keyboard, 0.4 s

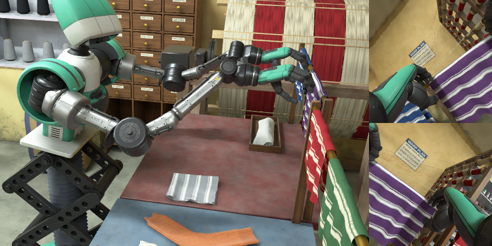R 349 356 1092, 73 67 -15, 66 -75 -10, 39, tips 15 20 124, 21 74 125, 4 74 125, -13 75 122, -27 76 110. L 395 355 1305, 73 67 -11, -66 74 15, 40, tips 15 -20 124, 21 -74 126, 4 -74 126, -13 -75 122, -27 -77 109. Base. Camera 1513, 1 39 92, 100 -3 0

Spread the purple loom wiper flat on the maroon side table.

R> a8 f16 k14 q3 L> a8 f16 w2 i13 e3 l4
